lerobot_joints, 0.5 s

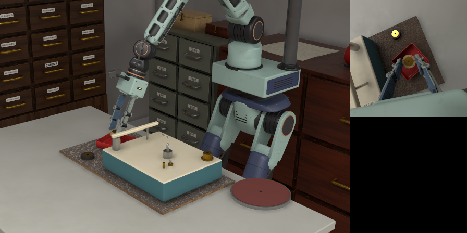R joints -9 40 -20 111 -118 -13 -55, 598 -74 83, 40 -5 -91, -14 -99 -1, 42. Torso joints 386. Base. Camera 1704 1394 828, -64 -68 -36, -73 68 2
{"j1.pos": -8.7, "j2.pos": 40.2, "j3.pos": -19.9, "j4.pos": 110.8, "j5.pos": -118.0, "j6.pos": -12.8, "j7.pos": -54.8, "grip.pos": 31, "t1.pos": 386.3, "forward.pos": 0.0, "left.pos": 0.0, "turn_left.pos": 0.0}

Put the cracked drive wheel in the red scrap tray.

{"j1.pos": -1.5, "j2.pos": 43.5, "j3.pos": -10.8, "j4.pos": 110.0, "j5.pos": -113.2, "j6.pos": -6.9, "j7.pos": -61.9, "grip.pos": 20, "t1.pos": 386.4, "forward.pos": 0.0, "left.pos": -0.1, "turn_left.pos": 0.0}
